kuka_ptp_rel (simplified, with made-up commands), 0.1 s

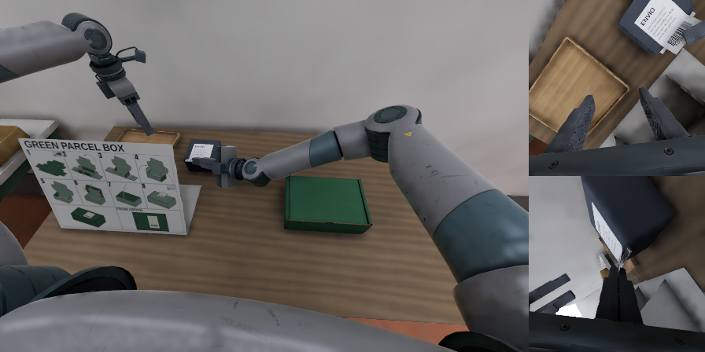R joints 79 0 -119 95 154 29 58, 535 319 98, 30 90 -32, -64 -6 -77, 0. L joints 102 67 -104 96 94 -87 -10, 578 488 201, 0 0 -100, -63 -77 0, 69. Torso joints 706. Base. Head 9 54. Camera 125 13 642, 57 9 -81, 16 -99 0

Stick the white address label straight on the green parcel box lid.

R: PTP_REL {A1 0.68, A2 -0.01, A3 -0.02, A4 0.53, A5 0.61, A6 0.22, A7 -0.02}
R: GRIP(0.4)
